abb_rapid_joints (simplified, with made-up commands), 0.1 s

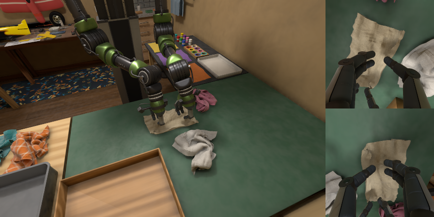R joints -33 16 70 -15 -59 -148, 520 47 58, -16 0 -99, -98 -10 16, 18, tips 0 -18 145, 12 17 146, -12 17 146. L joints -9 7 83 -16 -62 -153, 534 177 61, -16 0 -99, 95 27 -15, 19, tips 0 18 145, 12 -18 146, -12 -18 146. Torso joints 737. Base. Camera 985 -63 600, -69 21 -70, 32 95 -4
T_ROB_R: MoveAbsJ [-32.9,16.2,70.2,-15.2,-58.8,-147.8], v10, fine, tool0;
T_ROB_R: g_MoveTo 17.6;
T_ROB_R: Set_thumb [0.0,-17.5,144.8];
T_ROB_R: Set_index [11.5,17.2,146.4];
T_ROB_R: Set_middle [-11.5,17.2,146.5];
T_ROB_L: MoveAbsJ [-8.7,6.8,83.2,-16.2,-62.5,-152.7], v10, fine, tool0;
T_ROB_L: g_MoveTo 19.0;
T_ROB_L: Set_thumb [0.0,17.7,145.3];
T_ROB_L: Set_index [11.5,-18.3,146.3];
T_ROB_L: Set_middle [-11.5,-18.4,146.3];
Set_torso [737.4];
Set_base [0.0,0.0,0.0];

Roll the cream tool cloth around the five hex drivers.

T_ROB_R: MoveAbsJ [-33.5,15.2,70.5,-17.8,-56.0,-145.9], v150, fine, tool0;
T_ROB_R: g_MoveTo 7.9;
T_ROB_R: Set_thumb [0.0,-10.4,142.2];
T_ROB_R: Set_index [11.5,10.3,144.4];
T_ROB_R: Set_middle [-11.5,10.3,144.4];
T_ROB_L: MoveAbsJ [-8.8,5.1,84.3,-17.1,-59.1,-151.6], v80, fine, tool0;
T_ROB_L: g_MoveTo 9.3;
T_ROB_L: Set_thumb [0.0,10.0,142.6];
T_ROB_L: Set_index [11.5,-13.2,144.8];
T_ROB_L: Set_middle [-11.5,-13.3,144.8];
Set_base [0.1,0.2,0.0];
